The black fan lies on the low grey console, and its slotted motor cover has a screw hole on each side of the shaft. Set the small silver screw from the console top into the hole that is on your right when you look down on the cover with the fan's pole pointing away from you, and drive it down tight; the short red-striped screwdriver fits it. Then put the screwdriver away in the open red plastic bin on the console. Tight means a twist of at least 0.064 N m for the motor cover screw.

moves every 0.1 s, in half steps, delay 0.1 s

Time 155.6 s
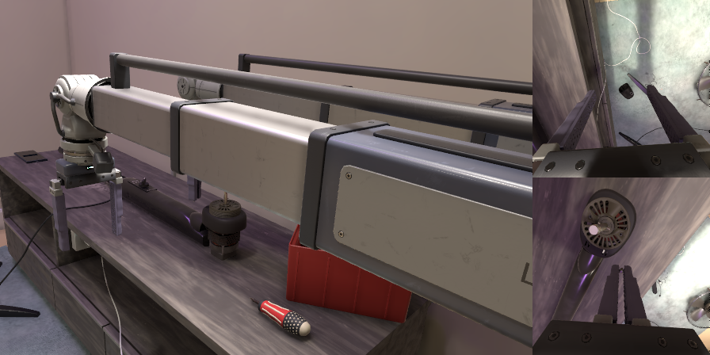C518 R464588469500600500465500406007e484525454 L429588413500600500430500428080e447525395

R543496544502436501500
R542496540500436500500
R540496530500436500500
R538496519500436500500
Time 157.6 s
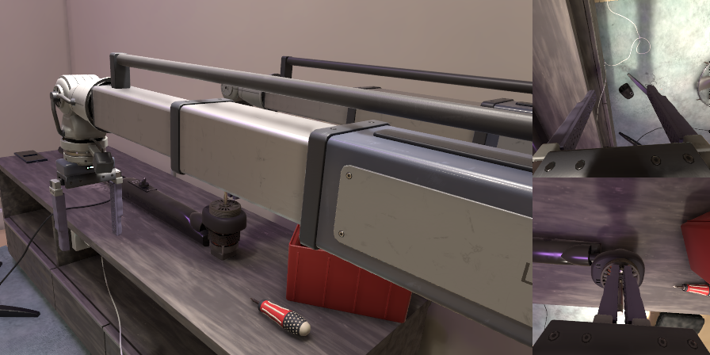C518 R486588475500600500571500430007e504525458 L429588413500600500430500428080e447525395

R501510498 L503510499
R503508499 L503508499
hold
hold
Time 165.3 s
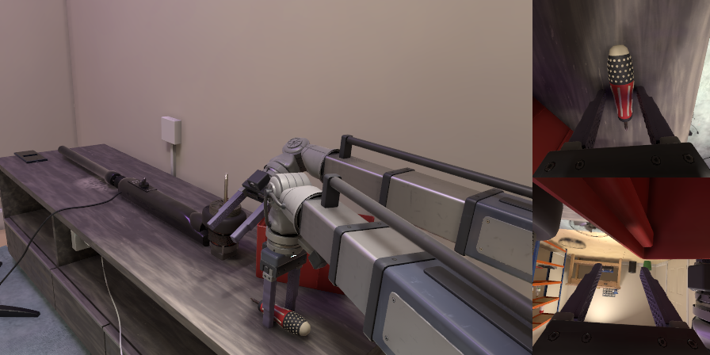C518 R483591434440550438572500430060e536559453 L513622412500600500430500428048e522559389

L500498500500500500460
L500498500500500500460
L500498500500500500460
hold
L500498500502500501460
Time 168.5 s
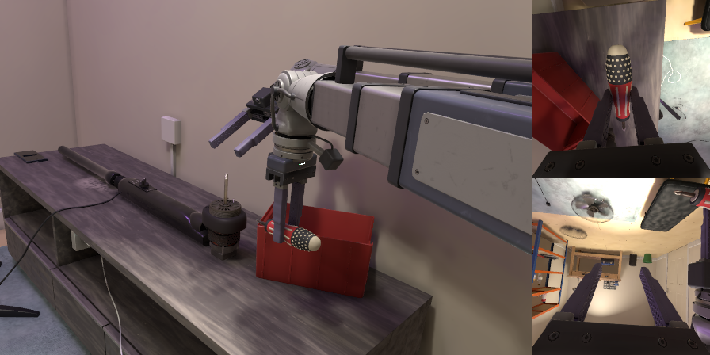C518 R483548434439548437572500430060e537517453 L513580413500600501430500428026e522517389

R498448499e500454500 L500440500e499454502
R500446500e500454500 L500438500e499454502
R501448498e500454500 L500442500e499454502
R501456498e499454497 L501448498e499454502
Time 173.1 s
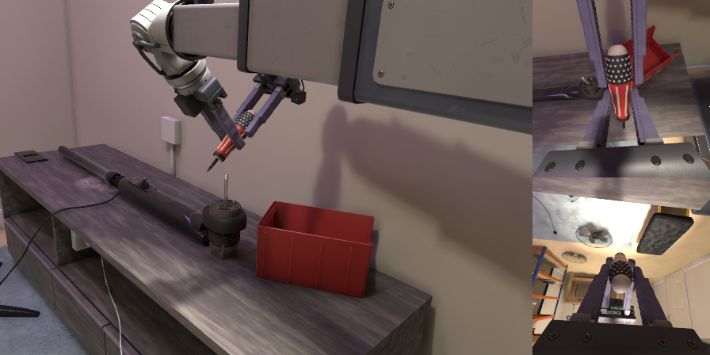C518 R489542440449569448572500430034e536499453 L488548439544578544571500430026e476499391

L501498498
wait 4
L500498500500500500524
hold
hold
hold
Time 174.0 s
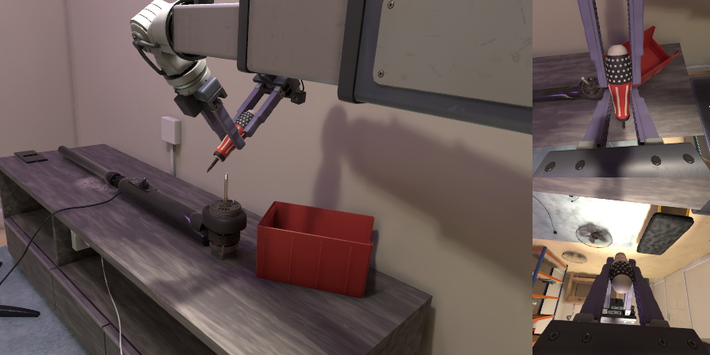C518 R489542440449569448572500430033e536499453 L488548439544578545571500430026e476499391

hold
hold
hold
hold
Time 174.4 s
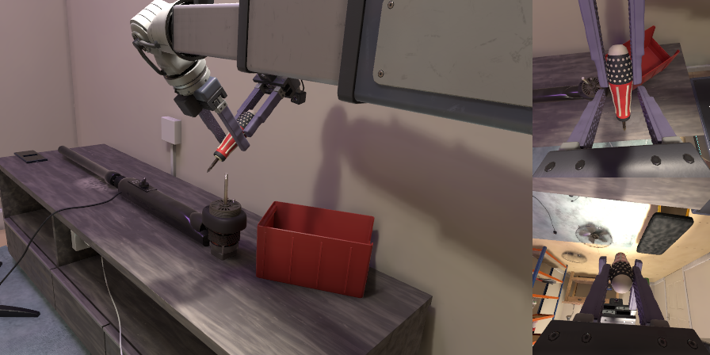C518 R489542440449569448572500430033e536499453 L488548439544578545571500430050e476499391

R504506506506496500500 L498498495
R513518522518488498500 L494498489
R520532538530476499500 L486498482
R522542549540464496500 L481498478
R518546552542456493500 L477498476
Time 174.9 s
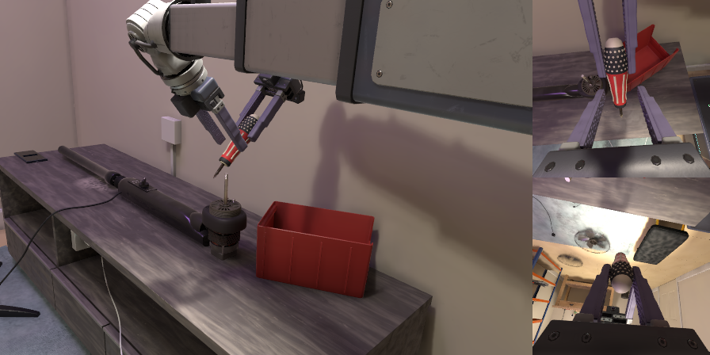C518 R491546444454575452578508438033e535499454 L486548437544578544571500430050e474499390

R511544554540452490500 L476498474
R507540554539450487500 L476498474
R507534554539450487500 L476498474
R507528554539450489500 L476498474
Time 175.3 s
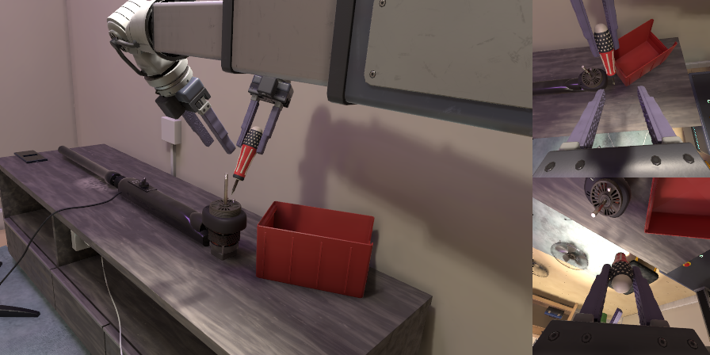C518 R494555456474590464594515471033e526499459 L481548432544578545571500430050e470499385

R504524555539450489500 L478498474
R502518555539450489500 L478498474
R499510553537450488500 L478498474
R487504544531450491500 L478496474
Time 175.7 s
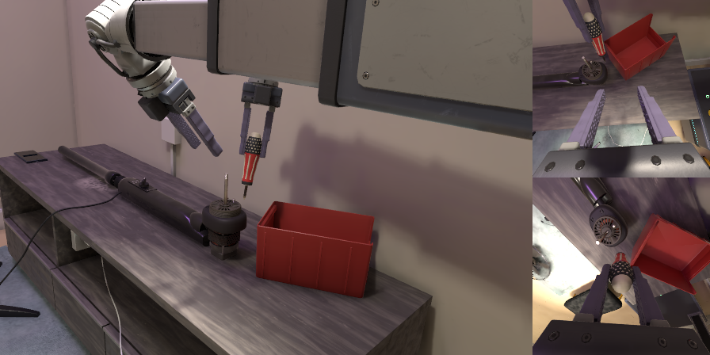C518 R495561467492598484599510510033e517499459 L476548427544578545571500430050e466499381

R469500529521450495500 L479498477
R458498514510456497500 L482498480
R460498508505466498500 L487498484
R473498504503476499500 L491498490
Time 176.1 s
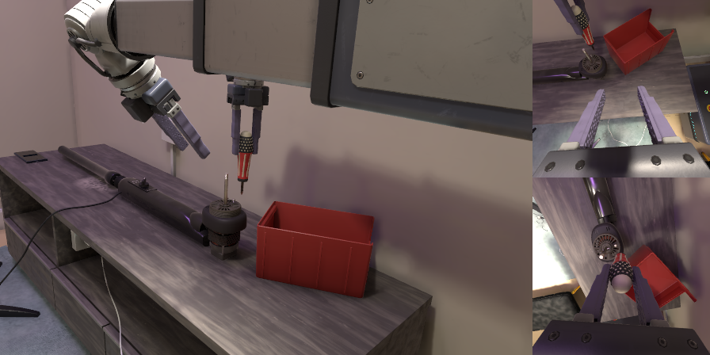C518 R490562474500600499589501545033e508499457 L471548422544578545571500430050e462499377

R487498499 L498498495
hold
hold
hold
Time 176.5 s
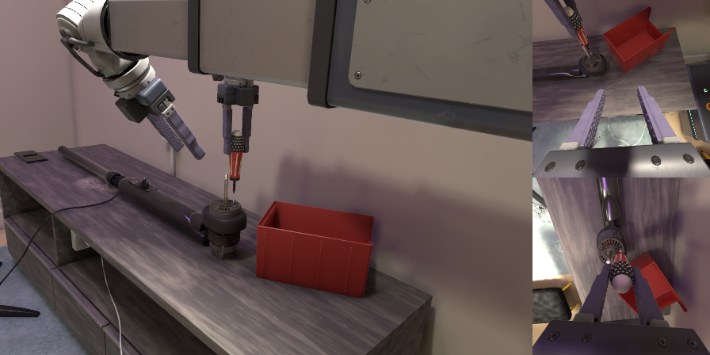C518 R486562475501600500584500554033e504499457 L470548421544578545571500430050e461499376

hold
hold
R500498500
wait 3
R501502498 L500502500
R501512498e500514500 L500512500e500514500
R500520500e500522500 L501520498e501522498
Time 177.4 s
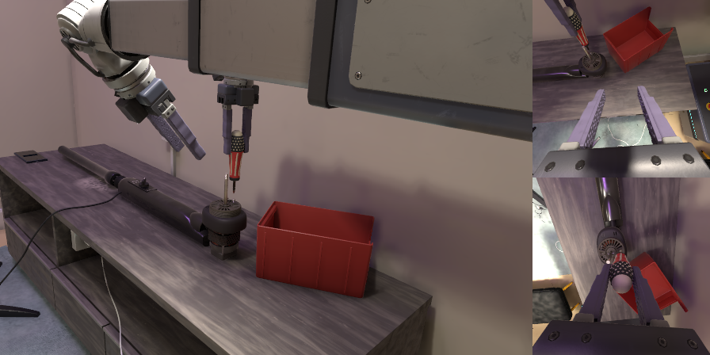C518 R486562475500600500584500554033e504499457 L470548421544578545571500430050e461499376

R500518500e500522500 L501518498e501522498
L501508498
hold
hold
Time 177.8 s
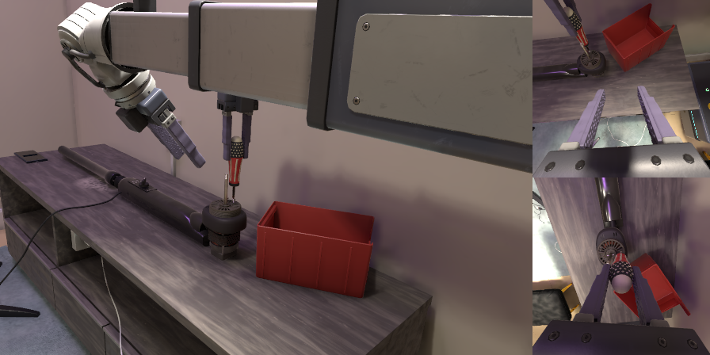C518 R486565475500600500584500554033e504503457 L470551421544578545571500430050e461503376

R500502500498550499500
R501502498498600499500
R501502498500622500500
R501502498501626498500
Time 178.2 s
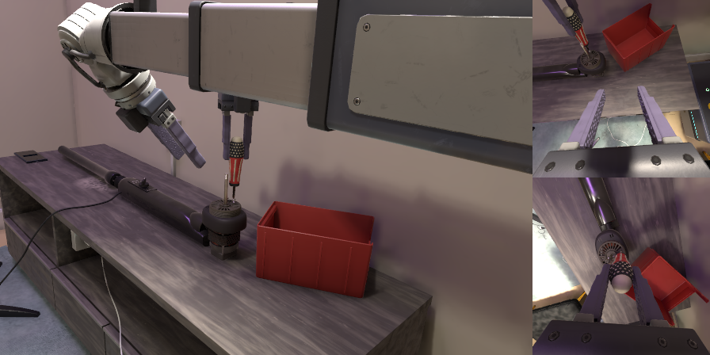C518 R486565475500600500597500524033e504503458 L471551421544578545571500430050e461503376

R500500500499626497500
R502500501498626499500
R502500501498626499500
R501500498498624499500
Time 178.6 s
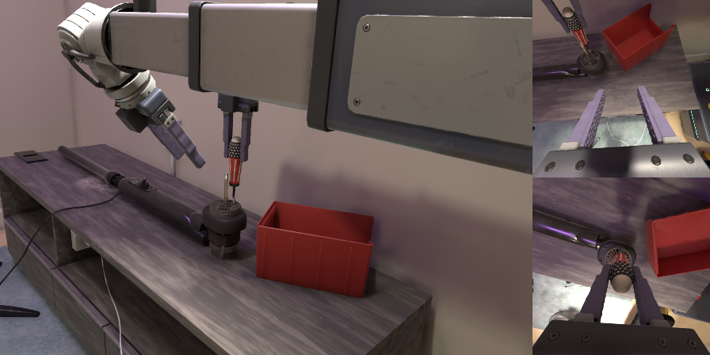C518 R486565475500600501579501439033e504503457 L470551420544578545571500430050e461503376

R501500498499626497500
R501500498498626499500
R500500500498624499500
R500500500498626499500
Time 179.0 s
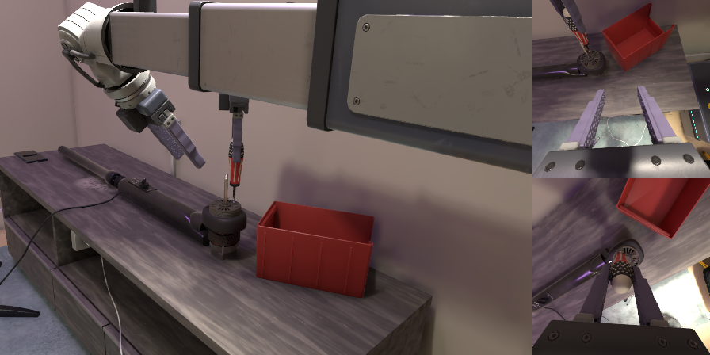C518 R486565474500600501502501400033e504503457 L470551421544578545571500430050e461503376

R500500500498626499500
R500500500498628499500
R500500500498626499500
R500500500498626499500
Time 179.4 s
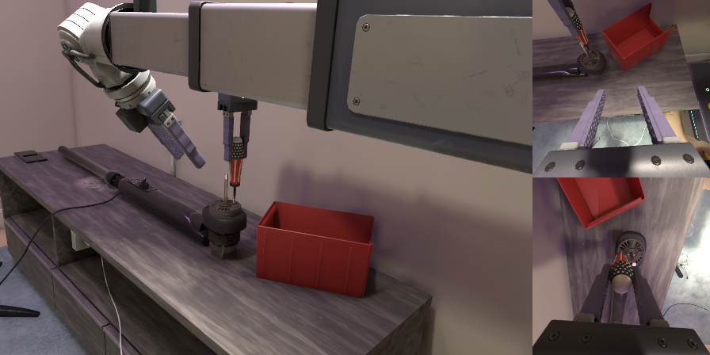C518 R486565474500600501423500436033e504503457 L470551421544578545571500430050e461503376

R500500500498626499500
R500500500500626500500
R500500500500626500500
R500500500500626500500
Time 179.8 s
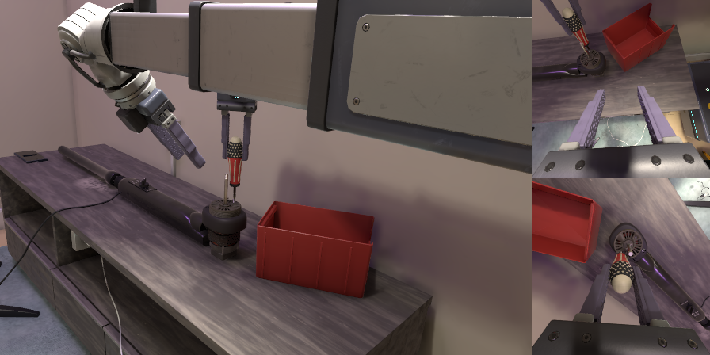C518 R486565475500600500402500520033e504503457 L470551421544578545571500430050e461503376

R500500500499624502500
R500500500499628502500
R500500500500626500500
R500500500500626500500
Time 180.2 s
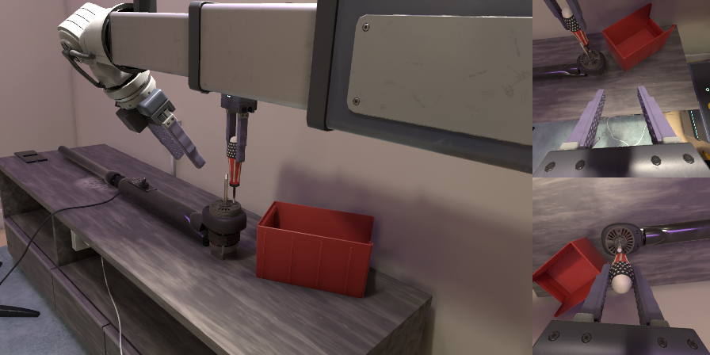C518 R486565475500600500454500589033e504503457 L470551421544578545571500430050e461503376

R502500501500626500500
R502500501499618502500
R502500501500578500500
R500500500
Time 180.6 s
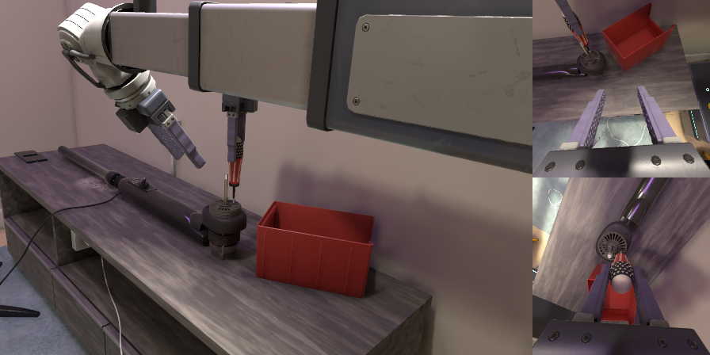C518 R486565475500600500540500592033e504503457 L470551421544578545571500430050e461503376

hold
hold
R500498500 L500498500
R500494500 L500494500
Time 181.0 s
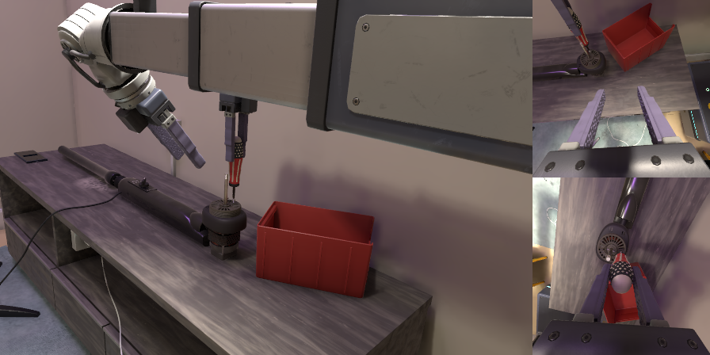C518 R486565475500600500551500586033e504503457 L470551421544578545571500430050e461503376

R500492500 L500492500
hold
hold
hold
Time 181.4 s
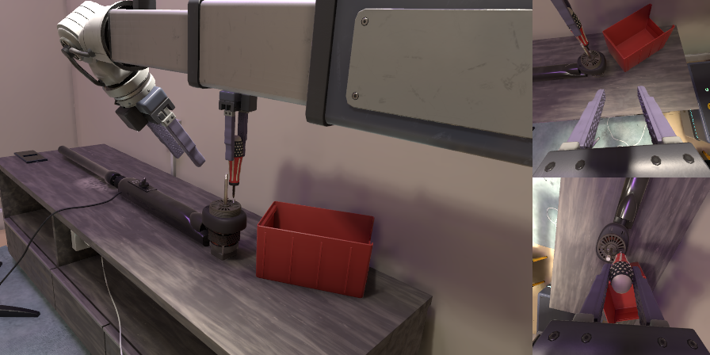C518 R486565475500600500551500586033e504502457 L470551421544578545571500430050e461502376

R500496500500452500500
R500496500500402500500
R500496500499378502500
R501496498497374501500
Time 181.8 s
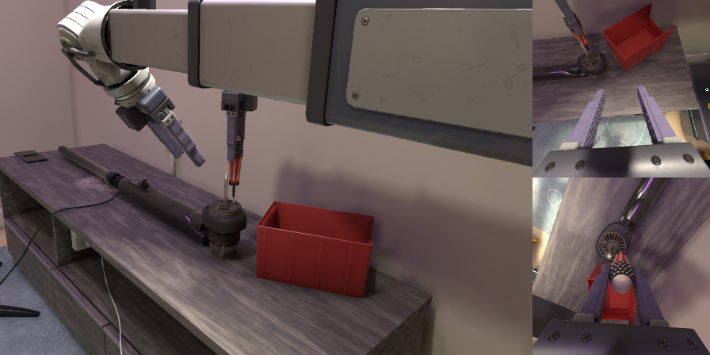C518 R486565475500600500520500598033e504502457 L470551421544578545571500430050e461502376

R503496499500376500500
R501496498500376500500
R501496498500376500500
R500496500500376500500
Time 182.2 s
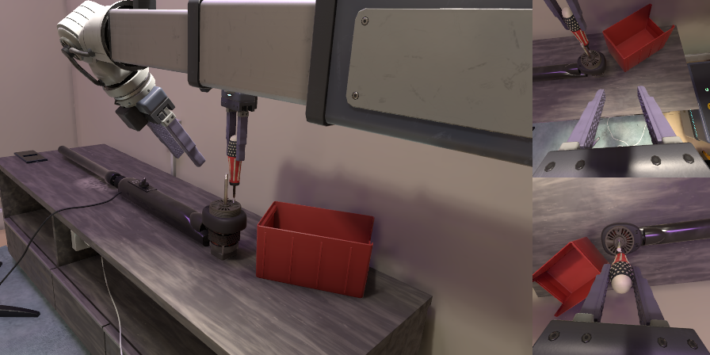C518 R486565475500600500435500576033e504502457 L470551421544578545571500430050e461502376

R500496500500376500500
R501496498500374500500
R501496498500376500500
R501496498500376500500
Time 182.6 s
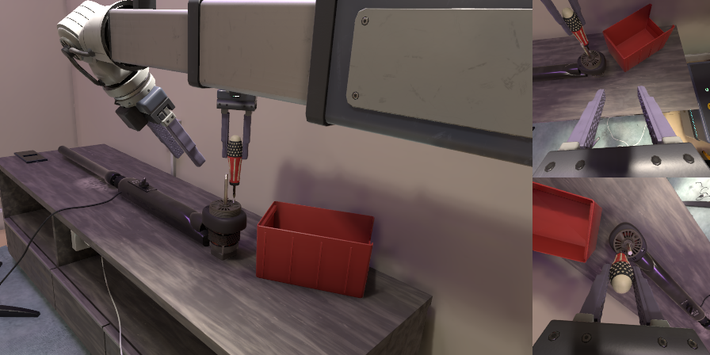C518 R486565475500600500400500498033e504502457 L470551421544578545571500430050e461502376

R502496501500378500500
R503496499500376500500
R503496499500376500500
R500496500500374500500
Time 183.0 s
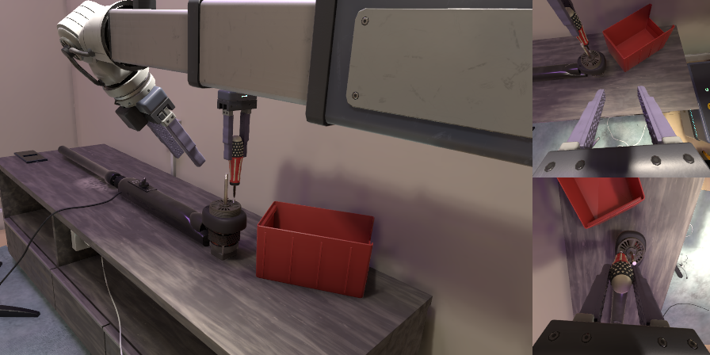C518 R486565475500600500439500421033e504502457 L470551421544578545571500430050e461502376

R500496500500376500500
R500496500500376500500
R502496501500376500500
R502496501500376500500
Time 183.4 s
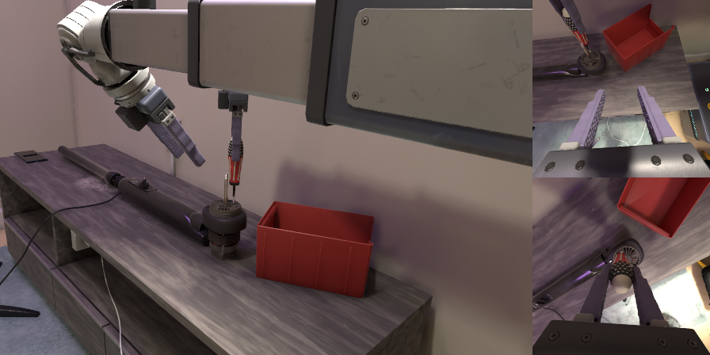C518 R486565475500600500524500403033e504502457 L470551421544578545571500430050e461502376

R502496501500376500500
R500496500500374500500
R500496500499376502500
R500496500499376502500
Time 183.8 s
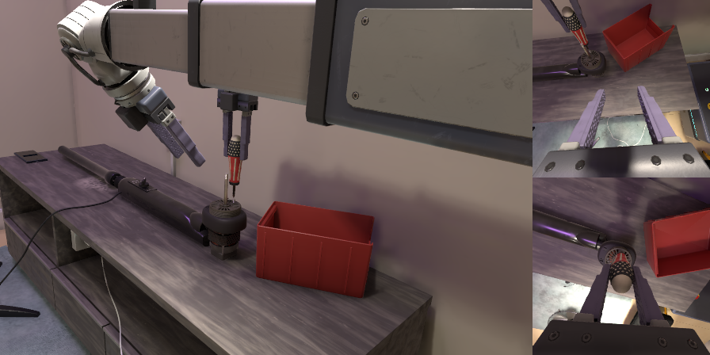C518 R486565475501600500591499458033e504502458 L470551421544578545571500430050e461502376

R500496500500376500500
R501496498500384500500
R501496498500424500500
R502496501500470500500
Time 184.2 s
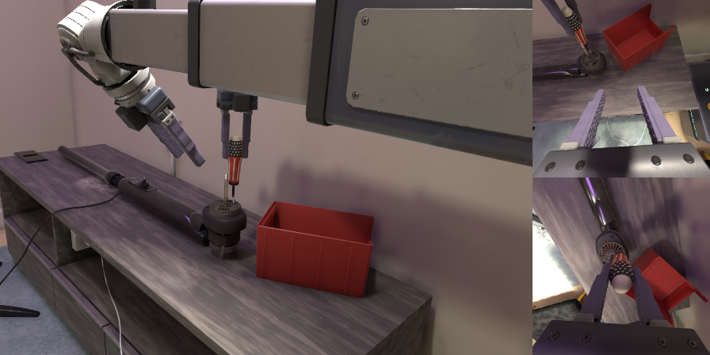C518 R486565475500600500590500543033e504502458 L470551421544578545571500430050e461502376

hold
hold
R501496498
R501498498
R501502498 L502502501
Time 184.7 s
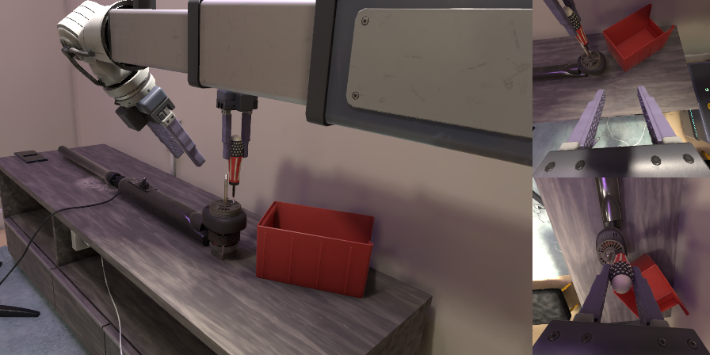C518 R486565475501600500584500554033e504502458 L470551421544578545571500430050e461502376

R501506498 L502506501
hold
hold
hold
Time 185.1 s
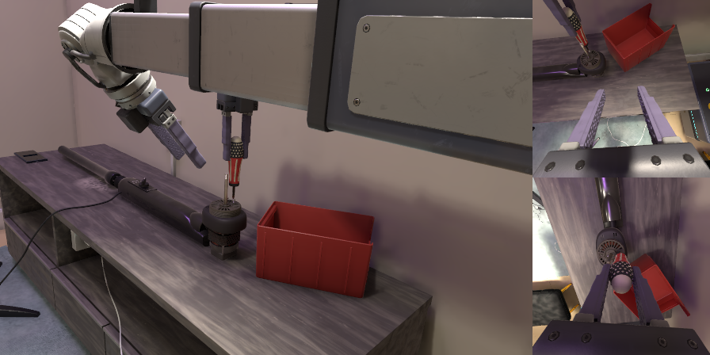C518 R486565475500600501584500554033e504503458 L471551421544578545571500430050e461503376

R500500500498550499500
R500500500498600499500
R500500500500622500500
R500500500500624500500
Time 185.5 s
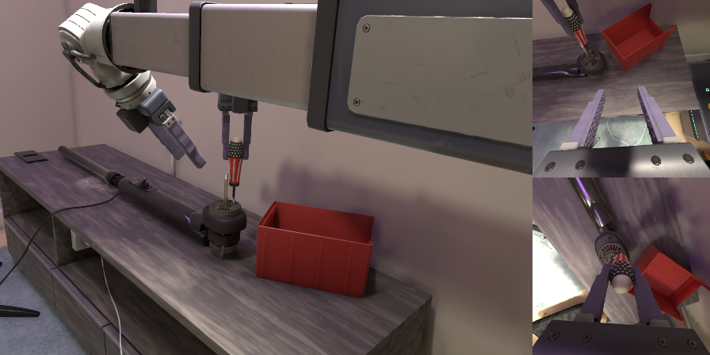C518 R486565475500600500597500523033e504503458 L471551421544578545571500430050e461503376

R500500500500626500500
R500500500499626502500
R500500500499626502500
R499500502500626500500
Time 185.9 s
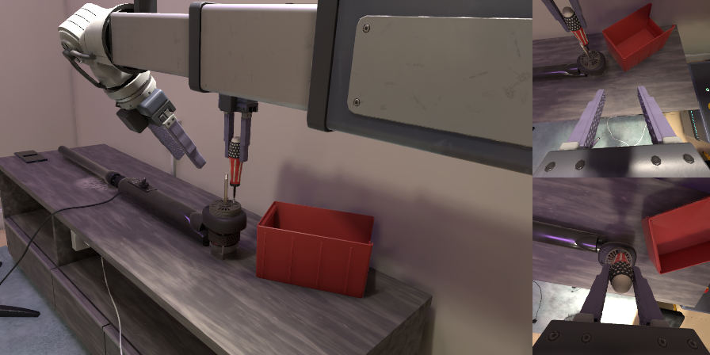C518 R486565475500600500572500431033e504503458 L471551421544578545571500430050e461503376

R497500501500626500500
R497500501500628500500
R497500501502626501500
R499500502502626501500
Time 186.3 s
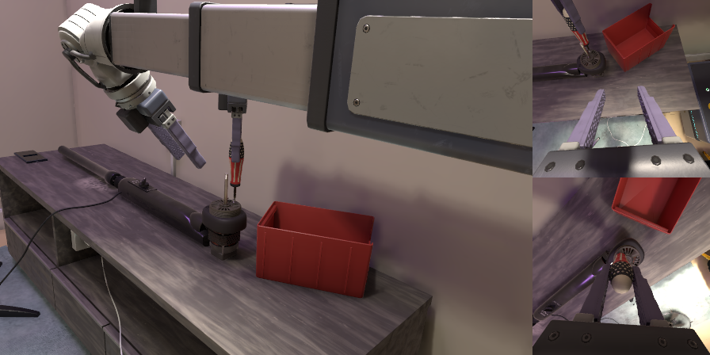C518 R486565475501600500491500400033e504503458 L471551421544578545571500430050e461503376

R499500502502626501500
R499500502502628501500
R499500502500628500500
R499500504500624500500
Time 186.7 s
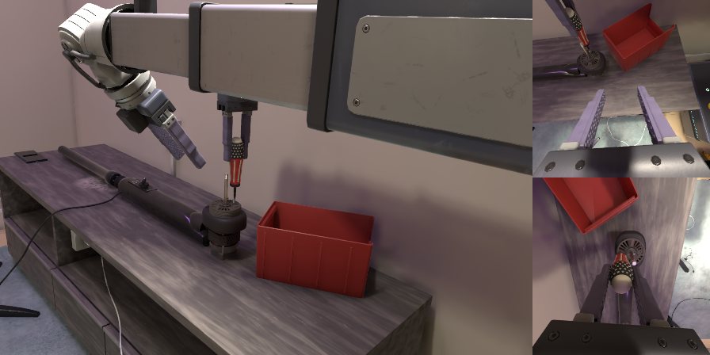C518 R486565474500600500423500436033e504503457 L471551421544578545571500430050e461503376

R499500504500626500500
R499500502503626499500
R499500502503626499500
R501500503503626499500
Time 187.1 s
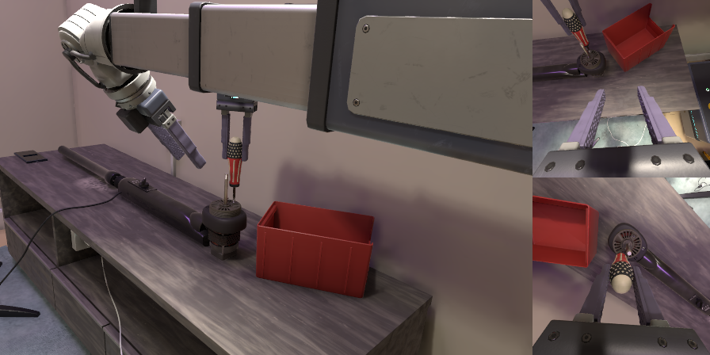C518 R486565474500600500405500531033e504503458 L471551421544578545571500430050e461503376

R501500503500626500500
R501500503500626500500
R501500503501626498500
R501500503501624498500
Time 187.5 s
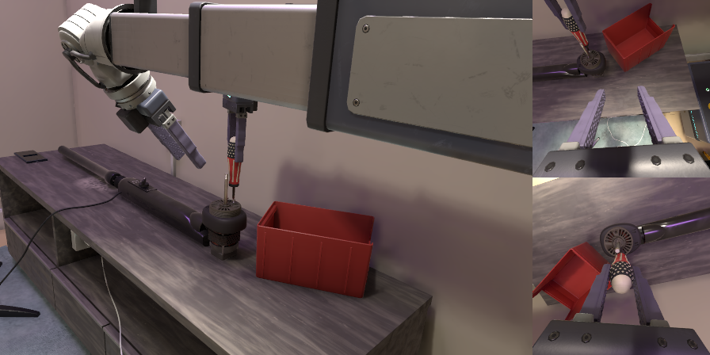C518 R486565475500600499465500594033e504503458 L471551421544578545571500430050e461503376

R502500501501626498500
R502500501501620498500
R502500501501576498500
R500500500500530500500
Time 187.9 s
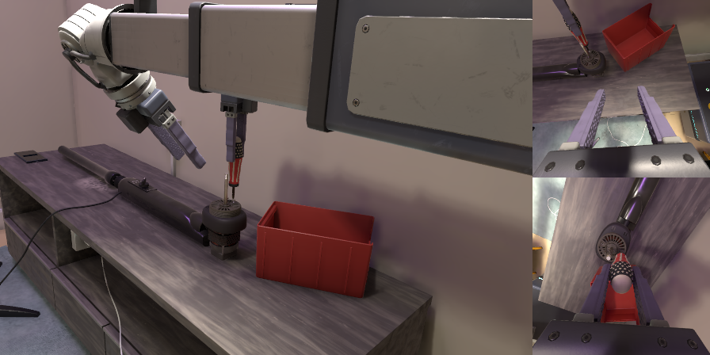C518 R486565475500600500546500589033e504503458 L471551421544578545571500430050e461503376

R500500500500506500500
hold
hold
R500498500 L500498500
R500494500 L500494500
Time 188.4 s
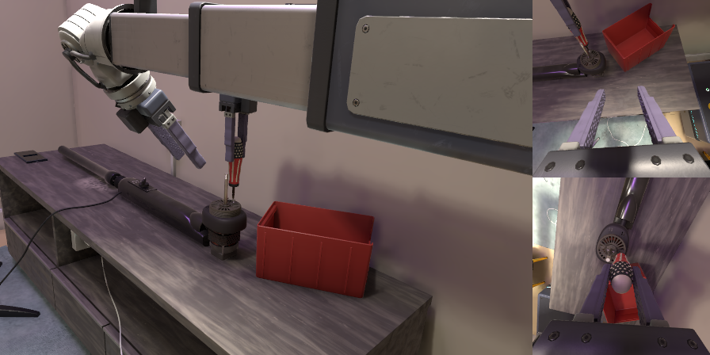C518 R486565475500600500551500586033e504503458 L471551421544578545571500430050e461503376

R500492500 L500492500
L500492500
hold
hold
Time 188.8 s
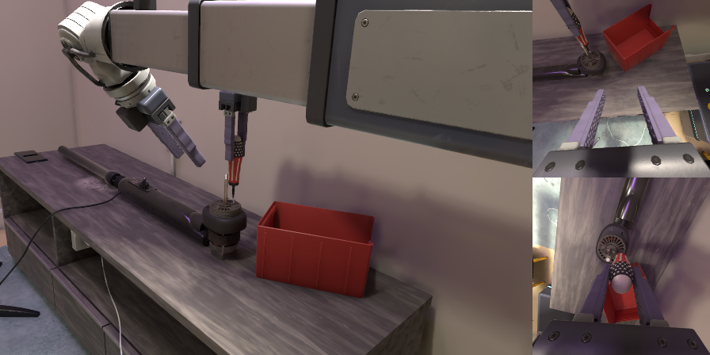C518 R486565475500600500551500586033e504502458 L470551421544578545571500430050e461502376

R500496500500452500500
R500496500500402500500 L501496498
R501496498500378500500
R501498498500374500500
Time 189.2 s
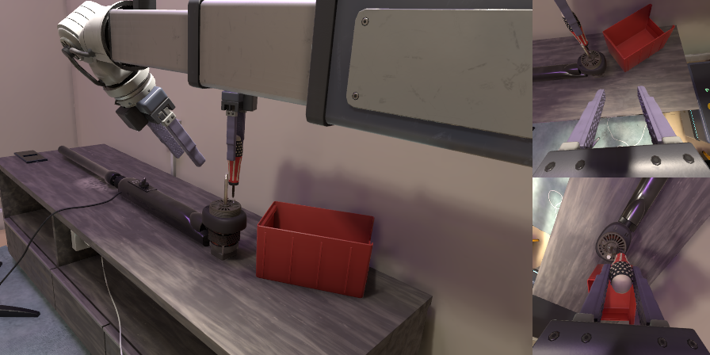C518 R486565475500600500520500598033e504502458 L470551421544578545571500430050e461502376

R501498498500376500500
R501498498500376500500
R503498499500376500500
R503498499500376500500
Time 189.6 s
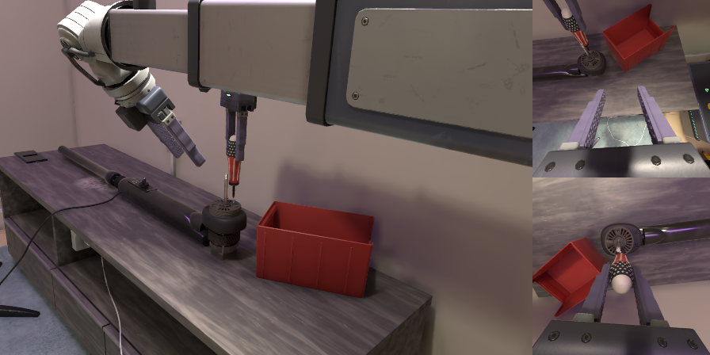C518 R486565475500600500436500577033e504502457 L470551421544578545571500430050e461502376

R500498500498374499500
R500498500498376499500
R501498498500374500500
R503498499500376500500
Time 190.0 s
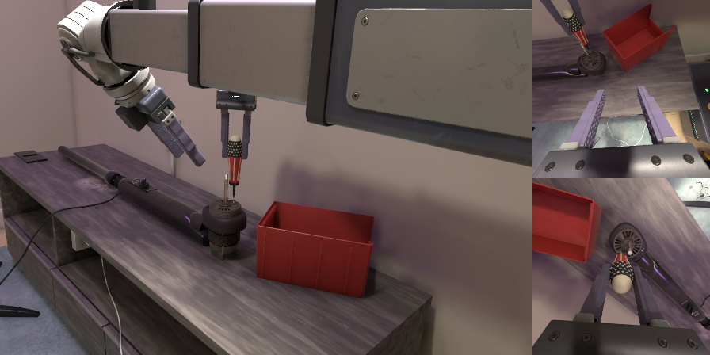C518 R486565475500600500400500509033e503502458 L470551421544578545571500430050e461502376

R501496498500376500500
R500498500500376500500
R501498498499376502500
R503498499500376500500
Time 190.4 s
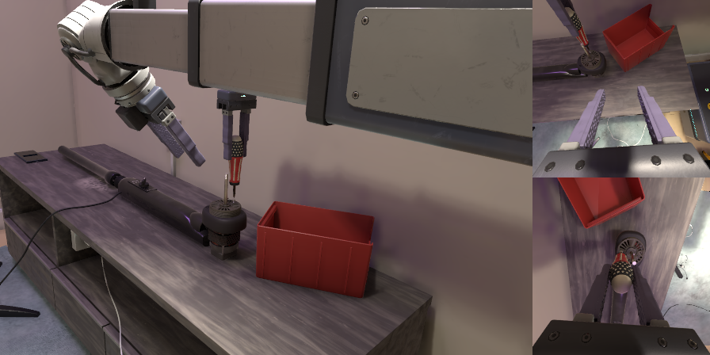C518 R486564475500600500439500421033e503502457 L470551421544578545571500430050e461502376

R503498499500376500500
R500498500500376500500
R500498500500376500500
R500498500500374500500
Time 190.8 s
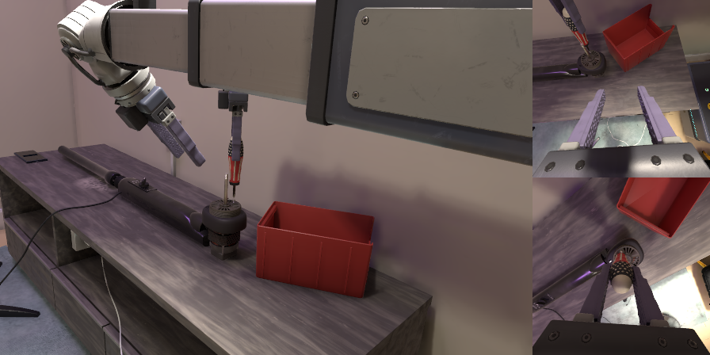C518 R486564475500600500524500403033e504502457 L470551421544578545571500430050e461502376

R501498498500374500500
R501498498499374502500
R503498499499378502500
R502498501500376500500
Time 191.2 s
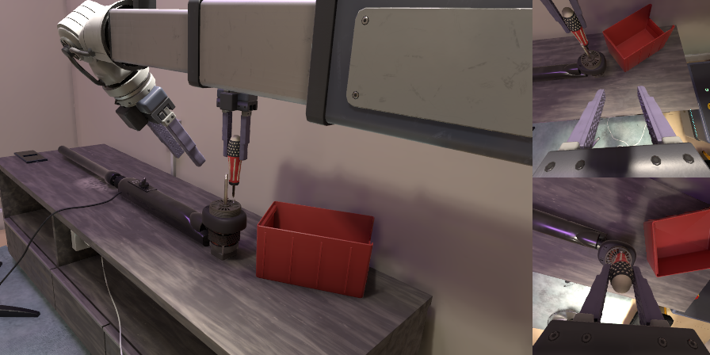C518 R486564475500600500591500458033e504502457 L470551421544578545571500430050e461502376

R500498500500374500500
R500498500500384500500
R501498498500426500500
R501498498500470500500
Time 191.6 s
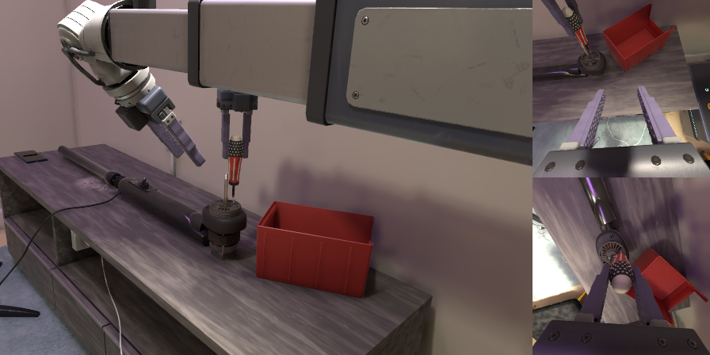C518 R486564475500600500590500543033e504502458 L470551421544578545571500430050e461502376

hold
hold
hold
R500502500 L500502500
R500506500 L500506500
